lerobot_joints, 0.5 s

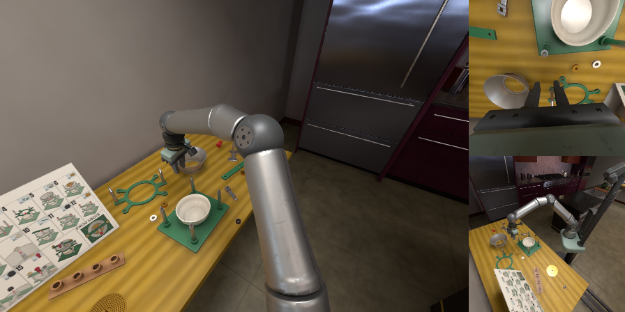R joints 7 46 40 75 -32 61 -9, 662 182 157, 14 5 -99, -70 71 -6, 27. Torso joints 539. Base. Camera 16 127 702, 75 -21 -62, -26 -96 0
{"j1.pos": 6.8, "j2.pos": 45.8, "j3.pos": 39.8, "j4.pos": 74.9, "j5.pos": -31.7, "j6.pos": 61.5, "j7.pos": -9.2, "grip.pos": 24, "t1.pos": 538.9, "forward.pos": 0.0, "left.pos": 0.0, "turn_left.pos": 0.0}

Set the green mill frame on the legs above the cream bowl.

{"j1.pos": -8.7, "j2.pos": 59.1, "j3.pos": 32.2, "j4.pos": 46.3, "j5.pos": -31.0, "j6.pos": 67.2, "j7.pos": 10.6, "grip.pos": 27, "t1.pos": 538.9, "forward.pos": 0.0, "left.pos": 0.0, "turn_left.pos": 0.0}
